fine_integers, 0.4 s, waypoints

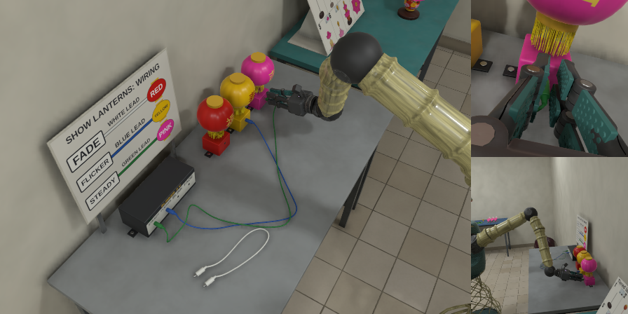R 599 -883 60, 75 -59 -29, -62 -79 0, 12. Base. Camera 764 368 1142, -2 -66 -75, -100 1 1
59949,-88259,5951,21316,-7376,15750,1164,0,0,0

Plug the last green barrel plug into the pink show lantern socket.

60995,-88977,6045,21282,-7359,15800,605,8,0,-7
